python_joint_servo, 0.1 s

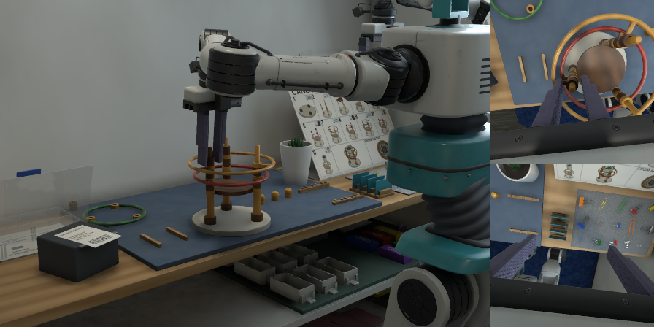R joints 117 46 -94 100 -69 102 -124, 435 -220 304, 0 0 -100, 0 -100 0, 128. L joints 112 78 -106 113 -87 90 -143, 408 388 184, 9 0 -100, 4 -100 0, 32. Torso joints 389. Base. Camera -804 1261 552, 75 -61 -25, -63 -78 0
right.servo_j([2.034, 0.808, -1.638, 1.753, -1.204, 1.773, -2.169])
right.gripper.move(0.128)
left.servo_j([1.959, 1.368, -1.845, 1.980, -1.512, 1.566, -2.496])
left.gripper.move(0.032)
torso.move(0.389)
base.move(0.000, 0.000, 0.000)

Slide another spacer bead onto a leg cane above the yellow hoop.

left.servo_j([1.962, 1.368, -1.842, 1.979, -1.509, 1.572, -2.496])
